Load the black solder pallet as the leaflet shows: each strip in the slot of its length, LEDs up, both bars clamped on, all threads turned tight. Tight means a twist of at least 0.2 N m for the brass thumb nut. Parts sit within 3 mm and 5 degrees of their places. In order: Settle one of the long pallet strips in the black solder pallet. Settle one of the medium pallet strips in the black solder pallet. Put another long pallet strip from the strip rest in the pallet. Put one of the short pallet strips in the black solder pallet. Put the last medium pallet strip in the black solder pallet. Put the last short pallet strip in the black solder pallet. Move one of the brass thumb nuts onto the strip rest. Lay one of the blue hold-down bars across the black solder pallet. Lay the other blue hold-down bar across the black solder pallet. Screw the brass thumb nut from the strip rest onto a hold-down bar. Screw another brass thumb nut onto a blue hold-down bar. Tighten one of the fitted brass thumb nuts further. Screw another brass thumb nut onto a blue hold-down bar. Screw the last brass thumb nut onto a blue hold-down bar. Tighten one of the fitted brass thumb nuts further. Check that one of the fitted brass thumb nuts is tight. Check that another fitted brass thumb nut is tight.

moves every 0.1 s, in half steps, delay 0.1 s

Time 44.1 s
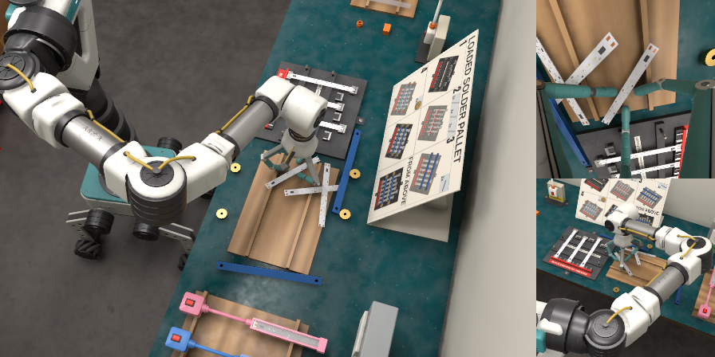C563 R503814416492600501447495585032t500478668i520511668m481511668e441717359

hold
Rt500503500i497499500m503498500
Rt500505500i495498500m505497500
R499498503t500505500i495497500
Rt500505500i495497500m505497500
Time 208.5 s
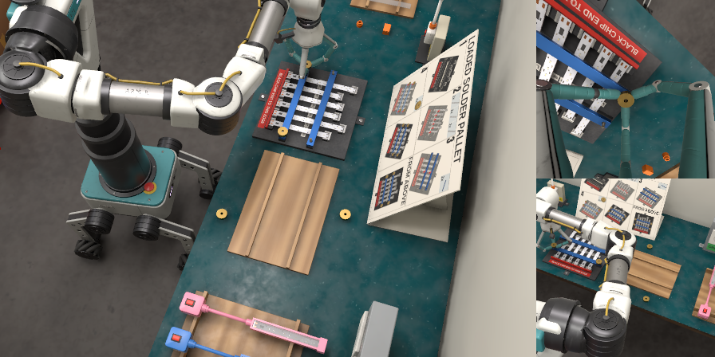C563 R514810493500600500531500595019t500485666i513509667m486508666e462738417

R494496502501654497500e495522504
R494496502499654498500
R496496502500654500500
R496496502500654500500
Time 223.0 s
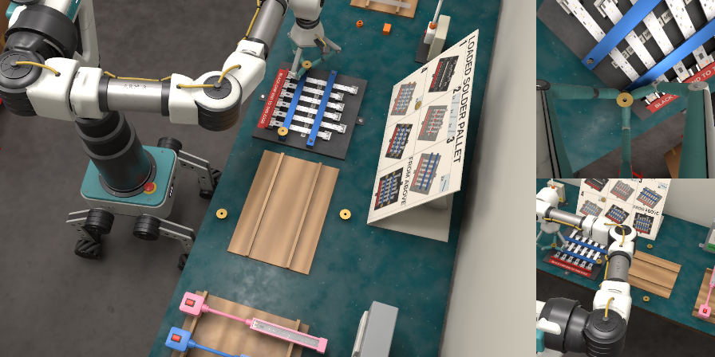C563 R514810493500600500400500507018t500483667i512508666m488508666e462733416

R497496499500644500500
R497496499502644499500e500510500
R497496499502646499500
R497496497502642499500
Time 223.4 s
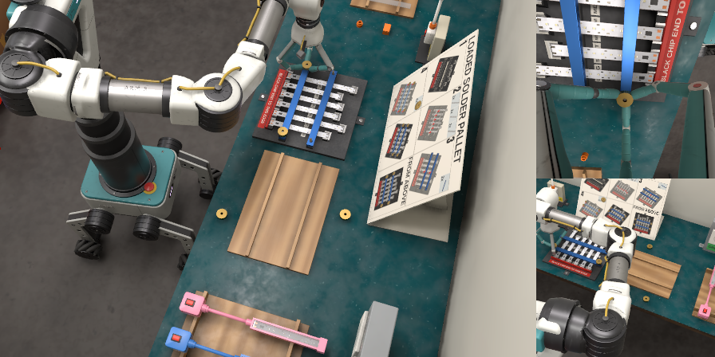C563 R514810493500600500435500576018t500483666i512508666m488508666e462735416

R497496497500620500500
R497496497500596500500
R495496498500578500500
R495496498502570499500t500513493i486489491m514488491
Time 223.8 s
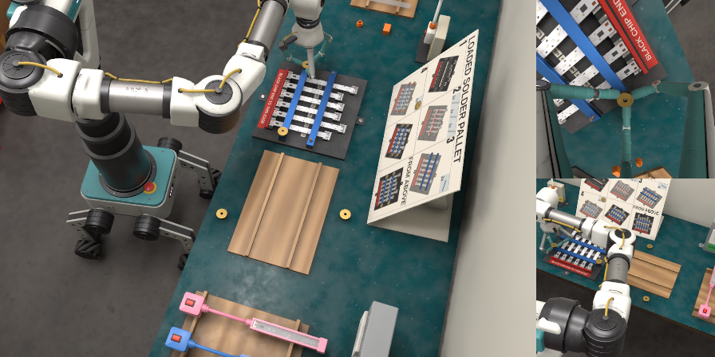C563 R514810493500600500493500600018t500484666i512508667m488509666e462736417

R495496498502566499500
R495496498500560500500e497506499
R495496498500544500500
hold
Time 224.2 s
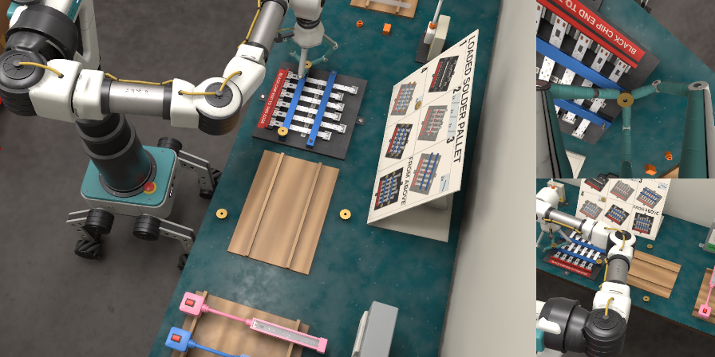C563 R514811493500600500528500596018t500484666i513508667m488509667e462738417

hold
Rm513487490
hold
hold
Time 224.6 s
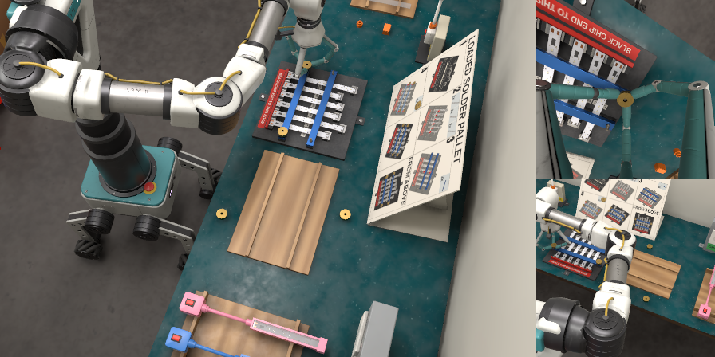C563 R514811493500600500535500594018t500484666i513508667m488509666e462738417

R495496498502524499500
R495496498502546499500
R493496499500566500500
R493496499500568500500i485490490m513486490
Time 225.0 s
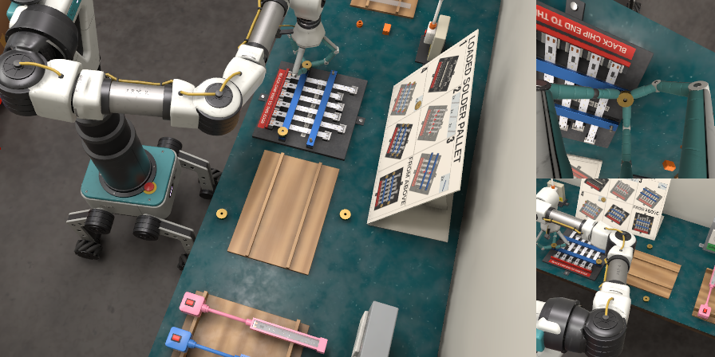C563 R514810493500600500548500588019t500484666i513508667m488509666e461739417

R493496499500552500500e500504500
hold
hold
hold
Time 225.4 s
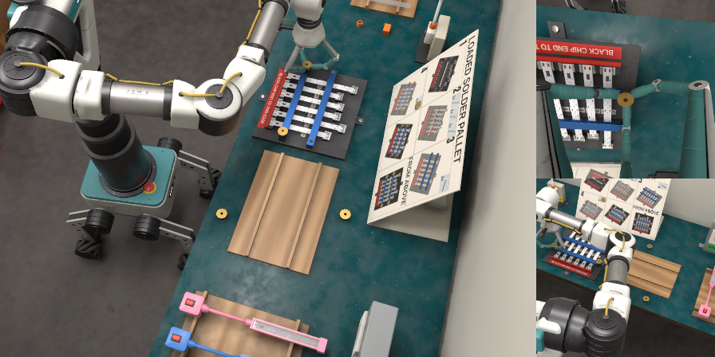C563 R514811493500600500569500572018t500484666i514507667m487507666e461740417

hold
hold
R494496502499530498500t500511494i483490490m515492491
R494496502499554498500
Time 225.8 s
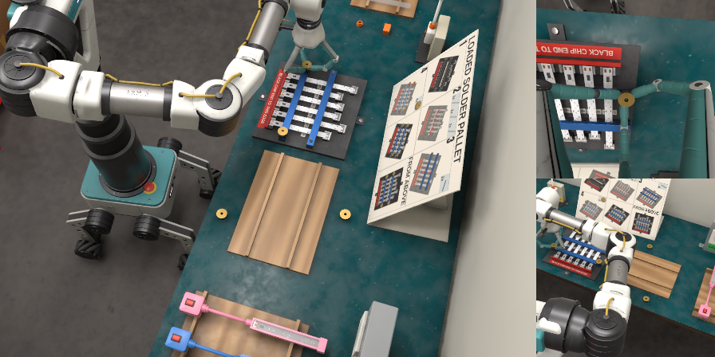C563 R514811493500600500571500571018t500485666i515508667m487505666e461740417

R494496502499552498500
hold
Ri480493489
R493496505502506499500
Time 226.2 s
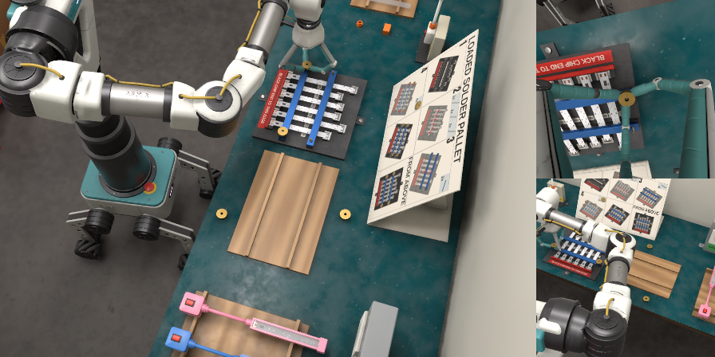C563 R514811493500600500586500552018t500485666i517506667m489507666e461741417

hold
hold
hold
R493496505500528500500
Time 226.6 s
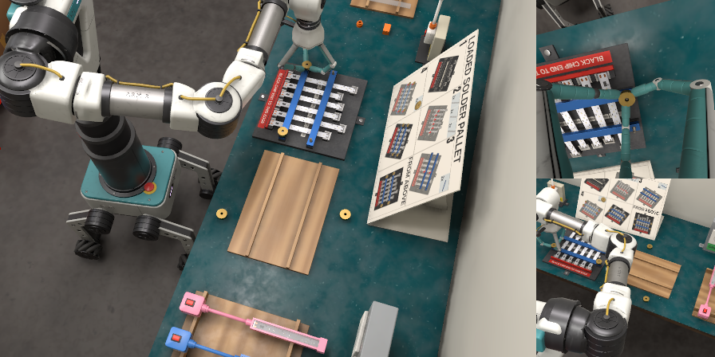C563 R514811493500600501586500550018t500485666i517507667m488507666e461741417

R493496505500554500500
R493496505500552500500i479494489
hold
hold
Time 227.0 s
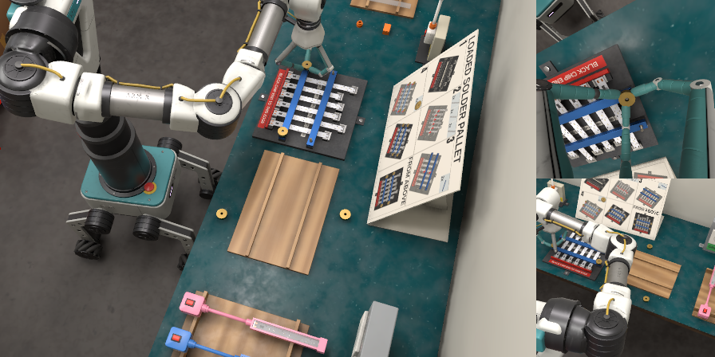C563 R514811493500600501595500530018t500485666i517507667m489507666e461742417

hold
hold
Ri478495488
R495496504499506498500
R495496504500530500500e500498504
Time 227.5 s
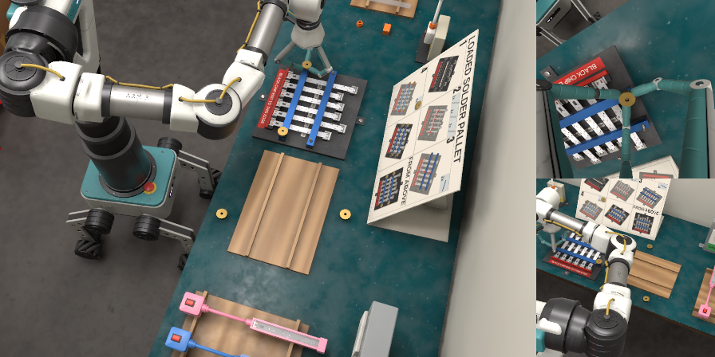C563 R514811493500600501596500527019t500485666i517507667m489508666e461743417

R495496504500554500500
R497496503500552500500
Rt500510495i478497488
hold
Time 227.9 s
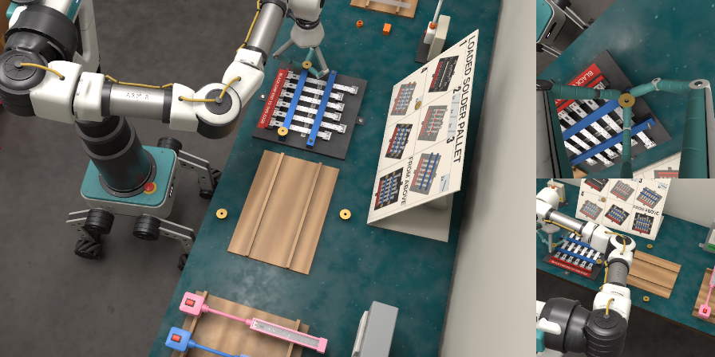C563 R514810493500600501600500507018t500486666i515505666m488511666e460743417

Ri478500489m513485491
hold
hold
R498496501500530500500t500509496i477501488m513484490
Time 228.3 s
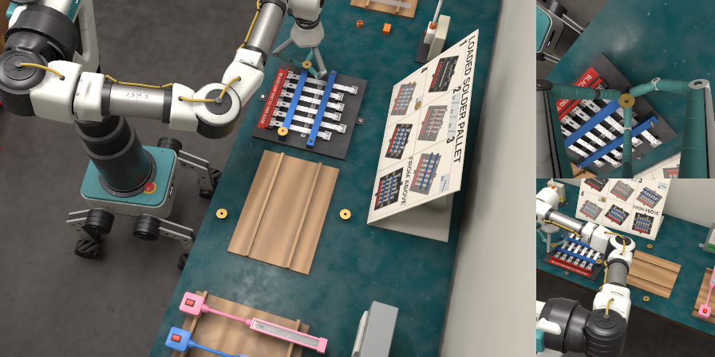C563 R514810493500600500600500501018t500486666i515505666m488511666e460743417

R498496501500554500500
R497496499500552500500
R497498499500534500500i476502488m512482490
hold
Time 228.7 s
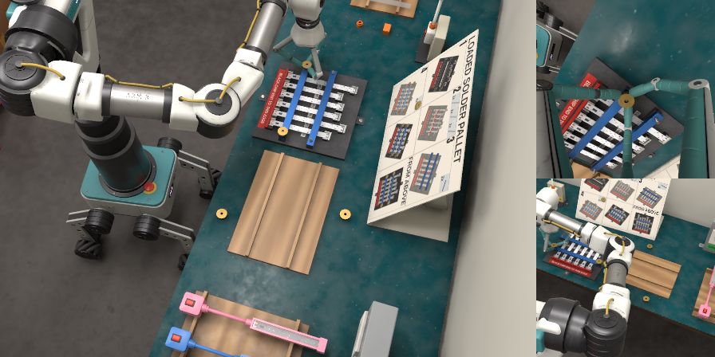C563 R514810493500600500598500482018t500486666i515504666m488512666e460745418

hold
hold
Ri477503489m512480490
Rt500507497i485497492m511489493
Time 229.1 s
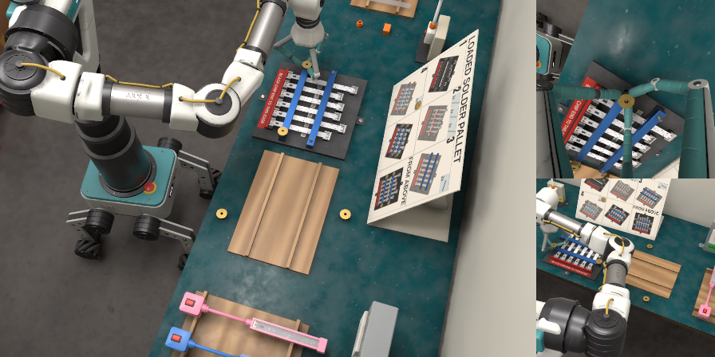C563 R514810494500600500597500476018t500486666i515504666m488512666e460745418

R498496496t500502499i494501498m504495498
Rt500499500i500501500m500500501
Rt500499500i500502500m498500500
Rt500498500i500502500m498500500
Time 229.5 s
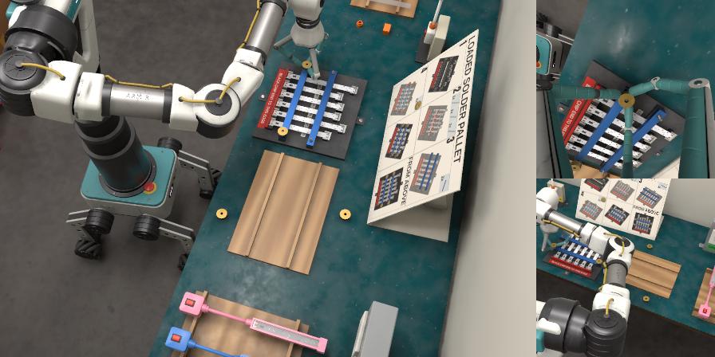C563 R513810493500600500597500475021t500485666i517504667m488513667e460745418

Rt500498499i500502499m497500499
Rt500494500i503505500m495501500
R498498501t500494501i503507500m494500501
Ri502507500
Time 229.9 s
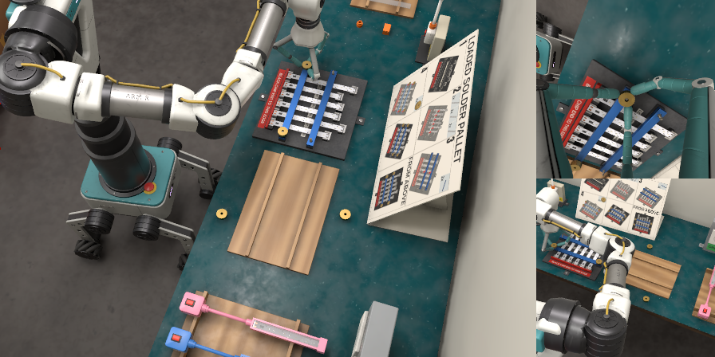C563 R514810493500600500597500475027t500481666i519506667m484514667e460745418

Rt500498501i501503500m497499500
Rm499499500
Ri499499500
R499494503
R499480503
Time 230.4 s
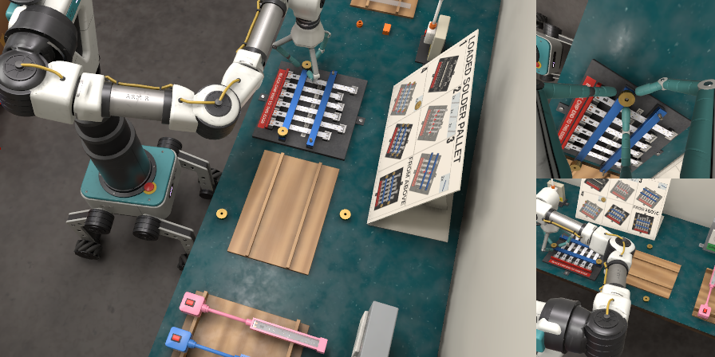C563 R514810493500600500597500475035t500476667i521512667m480513667e460745418

R497462499499496498500
R490458482499466498500
R484464461500432500500e503474451
R480476441500402500500e501474430
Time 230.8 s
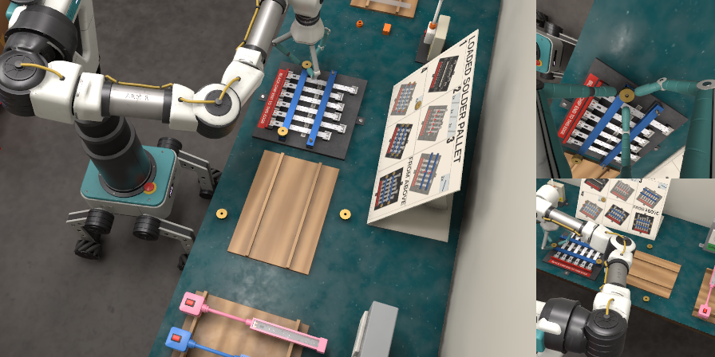C563 R513806492501600500598500479035t500476667i520512667m480512668e460743417

R477486429498382501500
R473494425498372501500
R473496425498368501500
R474496422498366501500
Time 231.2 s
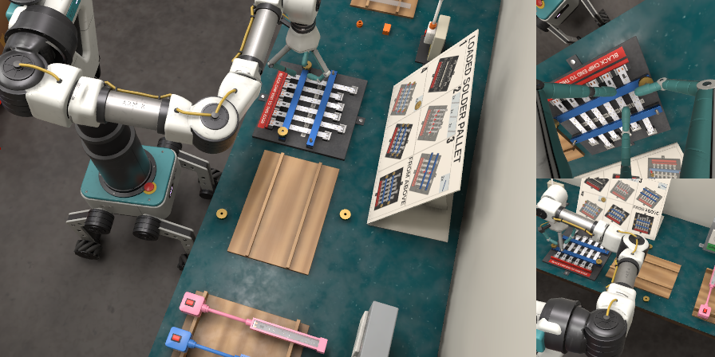C563 R510803482501600500593499537035t500476667i520512667m480512668e460740405

R474498422498366501500
R472498423498366501500e479484420
R473498425498366501500e476482423
R473498425498366501500e475482424
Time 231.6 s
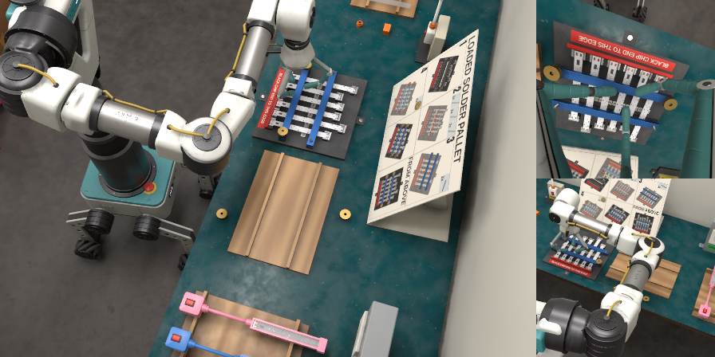C563 R506803469501600500544500590035t500476667i520511667m480512668e457738391

R473498425498366501500e471484425
R472498423498366501500e469484426
R474498422498366501500
R474498422498366501500
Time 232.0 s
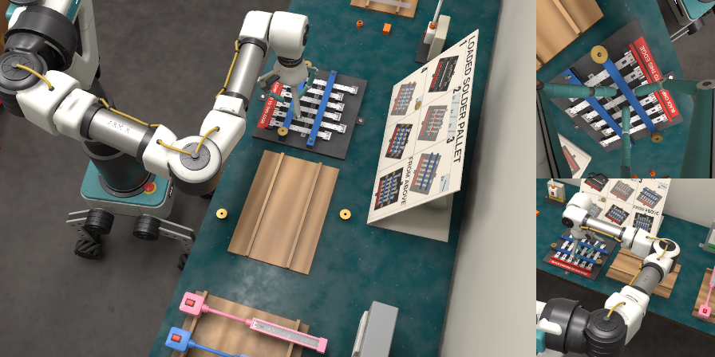C563 R502803457501600500473500596035t500476667i520511667m480512668e453735379

R473500425498368501500
R477512434498380501500
R479524446498400501500
R487534464498432501500
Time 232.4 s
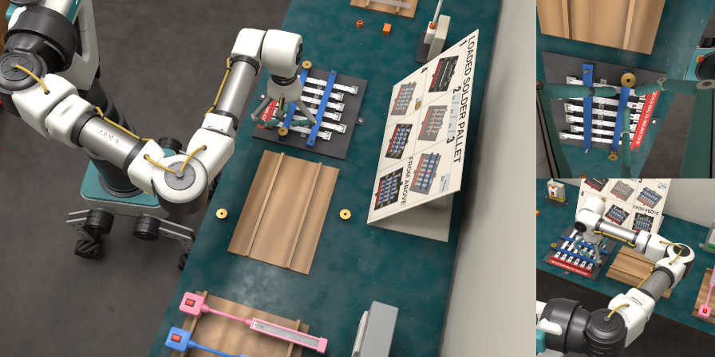C563 R498804445501600500416501555035t500476667i520511667m480512668e447733368

R492536482
R496526495
hold
R498504501
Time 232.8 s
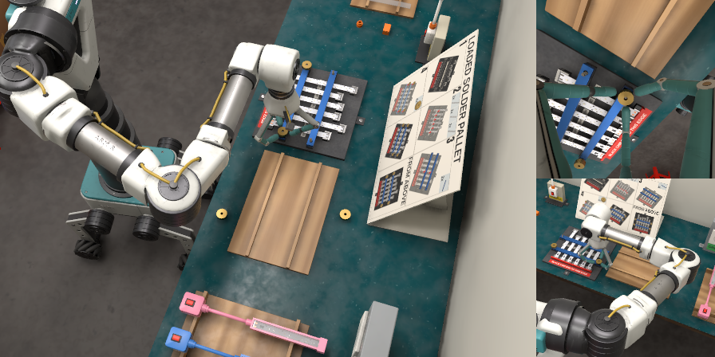C563 R497809440500600500404500528035t500476667i520511667m480512668e444736365

hold
hold
R499498503
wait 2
R499498503
R500500504
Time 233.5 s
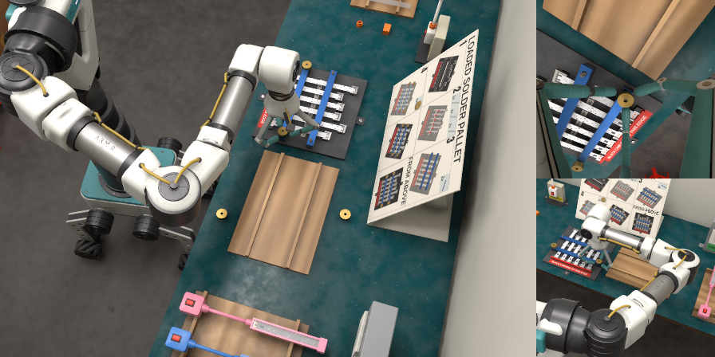C563 R497810440500600500404500528035t500476667i520511667m480512668e444736365

hold
hold
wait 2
R498498501500502500500t500505500i496498500m504497500
hold
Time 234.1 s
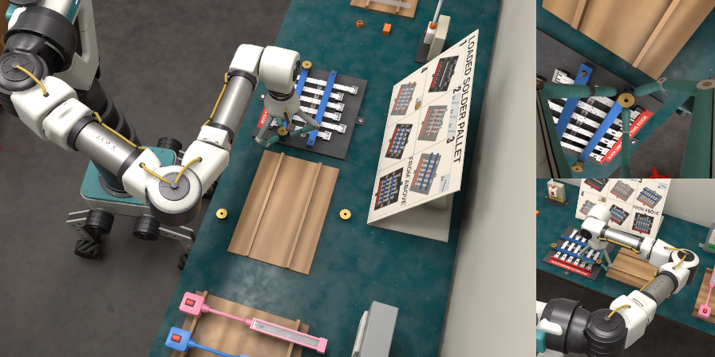C563 R497811440500600500404500528034t500477667i520511667m480512668e444736365

R498496501500504500500t500505500i496498500m504497500
R499496503500504500500t500505500i496498500m504497500
R499496503500504500500t500505500i500500501m504497500
R499498503500510500500t500501499i499500499m501499499
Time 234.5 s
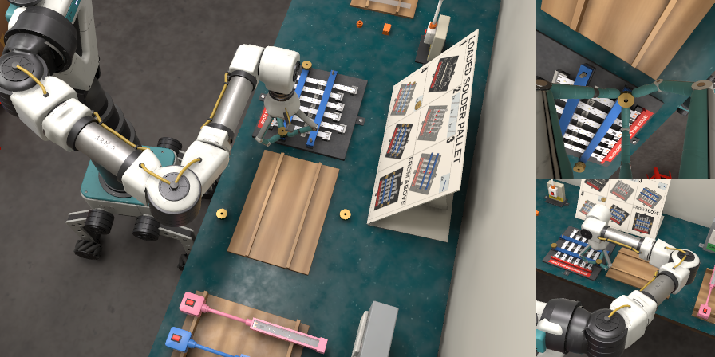C563 R497810440500600500405500530022t500484668i516509668m485509668e444736365

R499498503500540500500t500505496i492496495m507496495e499500498
R499498503500574500500t500510493i487492492m512493492
R499498503500600500500i488493494
R498496501499612498500t500509495m510492494
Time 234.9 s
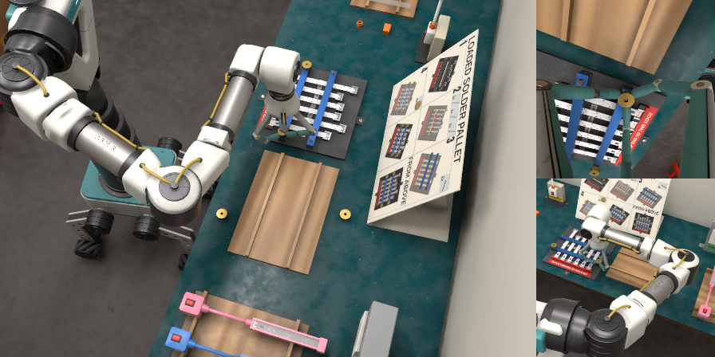C563 R497811440500600500414500552020t500485666i515508666m487510666e444736365

R498496501499618498500m508491494
R496496502500616500500
R497496503500604500500i488495494e496510500
R497496503502586499500t500510495i487495494m510491494
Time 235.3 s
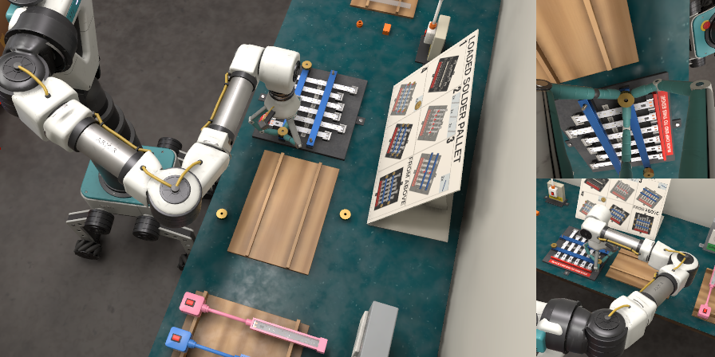C563 R497811440500600500461500592019t500485666i515507666m487509666e444739365

R497496503500574500500t500511494i485494493m511490493
R497496503500568500500t500513492i484493491m513489491
R499496503500566500500i484493491m513488491
R499496503499560498500
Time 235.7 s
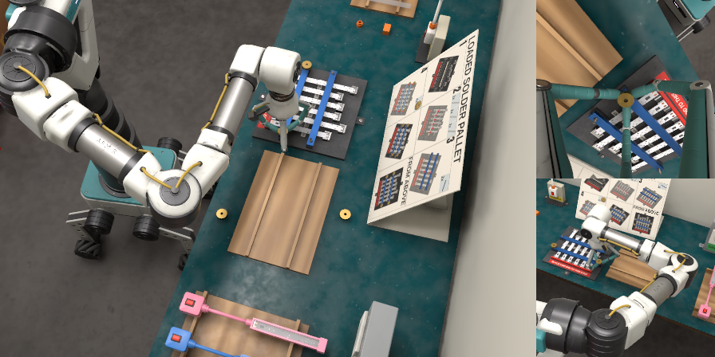C563 R497811440500600500502500600019t500485666i515507666m488509666e443740366

R497496503499544498500
hold
hold
hold
